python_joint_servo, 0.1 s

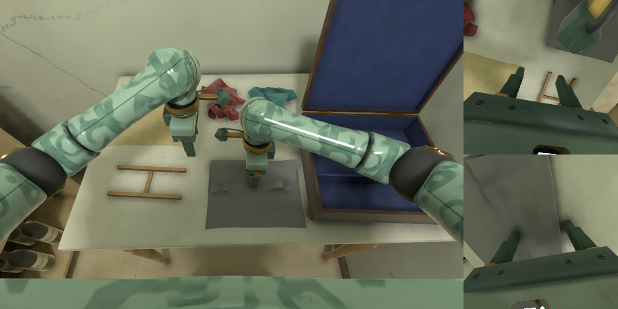R joints 57 19 -75 92 90 -112 15, 428 -58 15, -1 0 -100, 100 -1 -1, 85. L joints 55 20 -56 98 105 -139 22, 463 101 101, 0 0 -100, -100 0 0, 60. Torso joints 344. Base. Head 0 58. Camera 133 0 565, 53 0 -85, 0 -100 0
right.servo_j([0.993, 0.328, -1.309, 1.608, 1.569, -1.956, 0.262])
right.gripper.move(0.085)
left.servo_j([0.965, 0.355, -0.974, 1.703, 1.831, -2.422, 0.379])
left.gripper.move(0.060)
torso.move(0.344)
base.move(0.000, 0.000, 0.000)
head.move(0.001, 1.013)

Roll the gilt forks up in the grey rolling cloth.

right.servo_j([0.991, 0.331, -1.311, 1.618, 1.565, -1.957, 0.268])
right.gripper.move(0.086)
